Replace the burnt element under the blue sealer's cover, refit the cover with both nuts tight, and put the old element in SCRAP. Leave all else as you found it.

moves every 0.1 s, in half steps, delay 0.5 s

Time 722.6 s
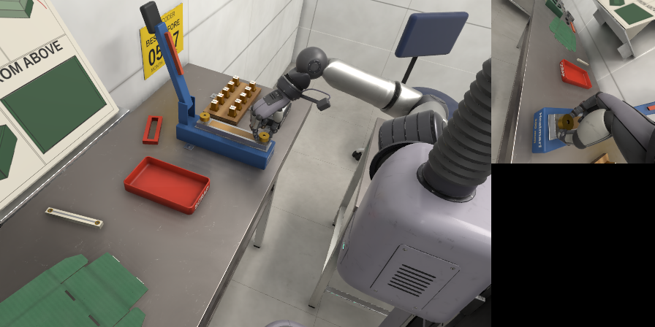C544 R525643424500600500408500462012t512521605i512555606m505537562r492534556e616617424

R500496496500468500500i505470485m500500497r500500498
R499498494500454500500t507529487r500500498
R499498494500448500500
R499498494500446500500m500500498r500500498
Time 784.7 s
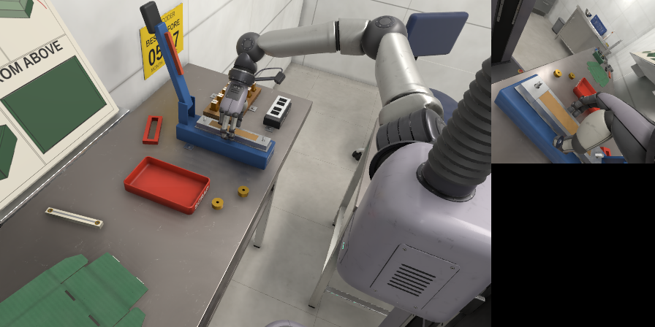C544 R507646431500600500462500407042t513511604i520563605m505567605r492534555e581581436

Rt500501500i500498500m500499500
Rt501509498i499493499m500496498r500500499
Rt501517496i499489498m500492497r500500497
Rt502521494i499487497m500490496
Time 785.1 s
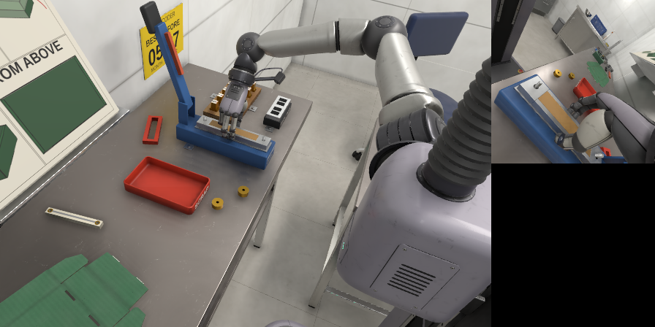C544 R506646431500600500462500407033t513515605i520560606m505561605r492534555e581581436

R499496498
R499486498t502521495i498487497m500489497r500500498
R499476498r500500498
R499466498r500500498
R501462497
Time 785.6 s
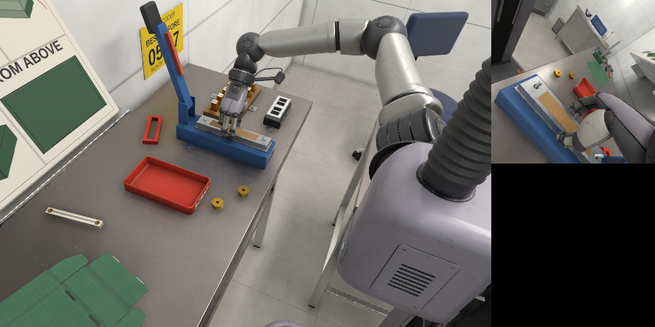C544 R506646431500600500462500407029t513518604i520559605m505559605r492534553e581581436

R501460497m499490496r500500498
R502464499
R502474499
Rt502522494r500501498
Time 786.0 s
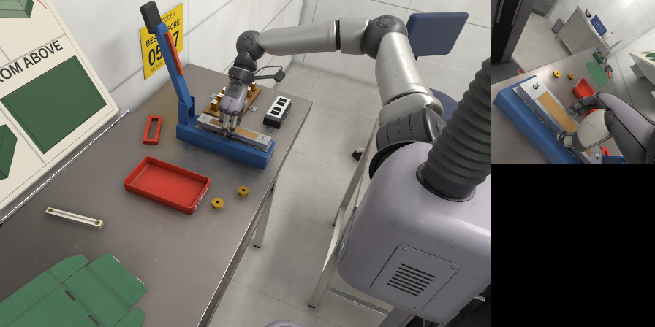C544 R506644431500600500463500407029t513517604i520559605m506559605r492534551e581580436

R499492498
hold
hold
Ri499488497r500501500
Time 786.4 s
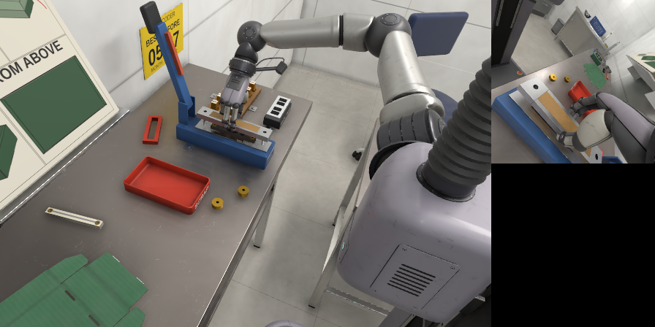C544 R506638431500600500462500407029t513517605i520558605m505558605r492534549e582579436

R499494494500502500500
R497484486500506500500
R494476470500514500500
R489478445500526500500
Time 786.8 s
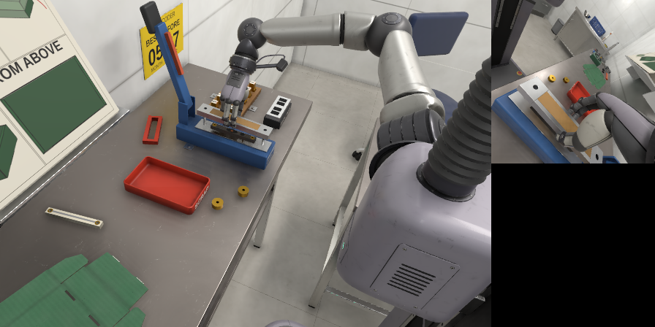C544 R506638431500600500462500407028t513517605i520558605m505558605r492535547e582579436

R485486425499540498500
R480492409499548498500
R479496401499552498500
R477498398500554500500e516494497
R479498397498554501500e508482494
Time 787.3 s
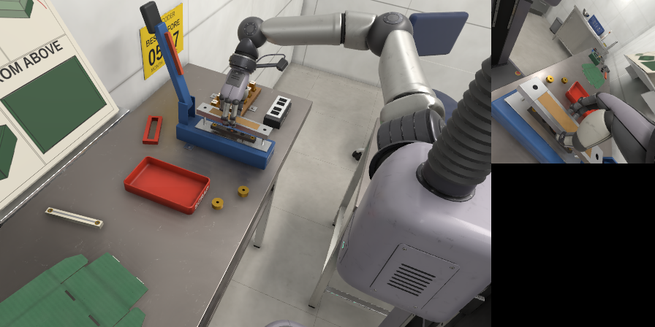C544 R506636430500600500460500408028t513517605i520558606m505558605r492535547e583578435

R479496397498554501500e495464489
R479496397497554499500
R477496398497554499500
R478498400497554499500
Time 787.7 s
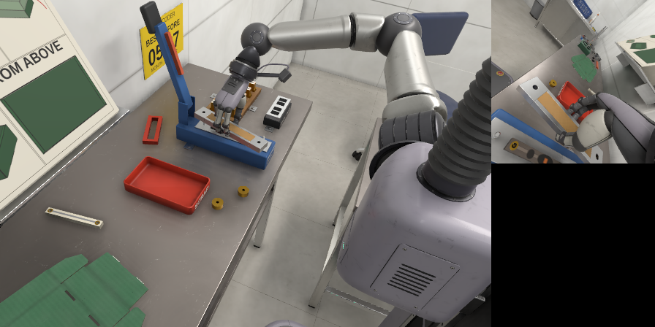C544 R503635418501600500440500420028t513517605i520558606m505558605r492535547e587578435

R479498408498548501500
R482498418498544501500e415354390
R485498425497540499500e418374382
R489500427496536497500e433418408
